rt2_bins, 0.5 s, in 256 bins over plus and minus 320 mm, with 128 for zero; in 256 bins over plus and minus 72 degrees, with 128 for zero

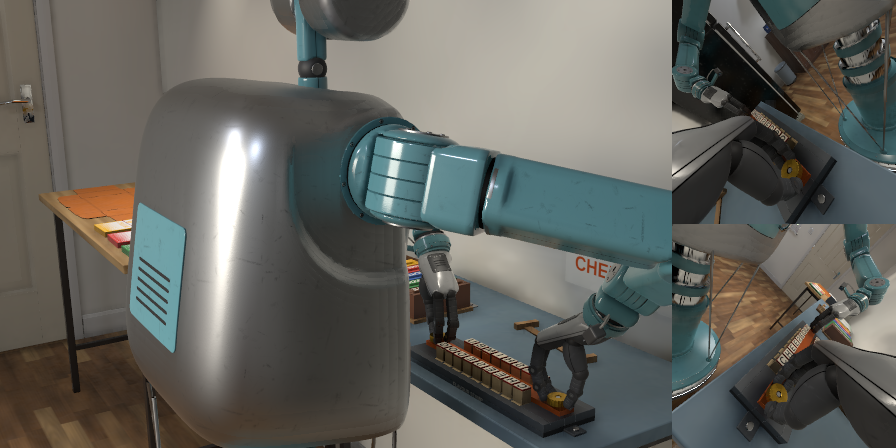R 397 -143 44, 0 2 -100, -11 99 2, 23, tips 16 27 124, 24 65 125, 7 66 125. L 398 148 45, 0 -3 -100, 25 97 -3, 22, tips 16 -28 124, 24 -65 126, 6 -65 125. Base. Camera -433 -982 589, 47 85 -24, 87 -49 -3

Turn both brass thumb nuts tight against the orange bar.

0 128 128 128 129 129 98 234 128 128 128 128 128 128 128 128 128 128 128 128 128 128 127 235 128 128 128 128 128 128 128 128 128 128 128 128
